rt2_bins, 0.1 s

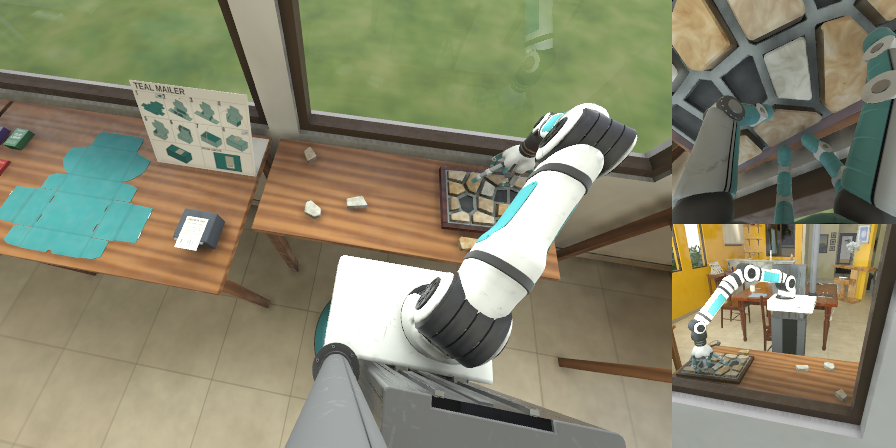R 654 -325 53, 0 0 -100, 100 8 0, 49, tips 0 -34 146, 109 -35 131, 18 26 146, -18 26 146, -110 -36 131. Base. Camera 1 194 895, 38 7 -92, 17 -98 0

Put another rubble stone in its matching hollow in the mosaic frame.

0 124 141 134 128 128 129 164 128 128 128 128 128 128 128 128 128 127 129 128 126 128 127 128 128 128
